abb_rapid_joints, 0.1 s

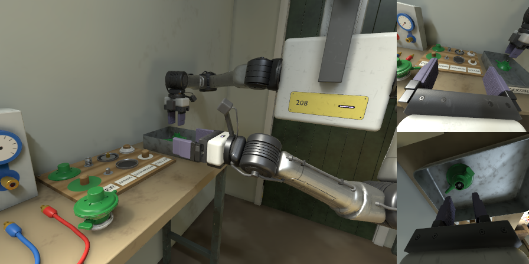R joints 103 124 -103 135 83 -93 11, 188 -522 106, 0 0 -100, -2 100 0, 38. L joints 37 -7 -52 87 78 -36 135, 452 -270 140, 5 -100 0, -100 -5 0, 94. Torso joints 255. Base. Camera 842 -6 294, -82 -51 -27, -53 84 4
T_ROB_R: MoveAbsJ [102.6,123.6,-103.5,135.5,83.1,-92.7,11.3], vmax, fine, tool0;
T_ROB_R: g_MoveTo 38.0;
T_ROB_L: MoveAbsJ [37.1,-7.3,-52.0,87.2,78.5,-36.1,134.6], vmax, fine, tool0;
T_ROB_L: g_MoveTo 94.0;
Set_torso [255.4];
Set_base [0.0,0.0,0.0];

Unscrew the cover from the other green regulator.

T_ROB_R: MoveAbsJ [104.2,114.8,-103.9,134.1,85.2,-93.1,22.5], vmax, fine, tool0;
T_ROB_R: g_MoveTo 44.8;
T_ROB_L: MoveAbsJ [37.2,-7.3,-52.0,87.3,78.3,-36.2,134.9], vmax, fine, tool0;
